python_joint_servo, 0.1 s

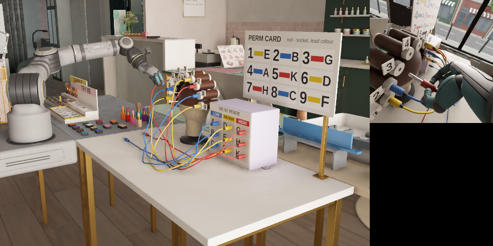R joints -67 75 -93 77 42 67 95, 595 87 233, 47 0 -88, -1 -100 0, 4, tips 15 27 90, 15 49 92, 6 37 55. Torso joints 580. Base. Camera -204 -1298 486, 53 81 -25, 83 -55 0
arm.servo_j([-1.173, 1.315, -1.632, 1.343, 0.728, 1.166, 1.650])
arm.gripper.move(0.004)
arm.move_thumb(0.015, 0.027, 0.090)
arm.move_index(0.015, 0.049, 0.092)
arm.move_middle(0.006, 0.037, 0.055)
torso.move(0.580)
base.move(0.000, 0.000, 0.000)

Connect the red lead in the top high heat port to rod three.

arm.servo_j([-1.107, 1.332, -1.618, 1.251, 0.729, 1.199, 1.699])
arm.gripper.move(0.000)
arm.move_thumb(0.016, 0.030, 0.089)
arm.move_index(0.016, 0.045, 0.090)
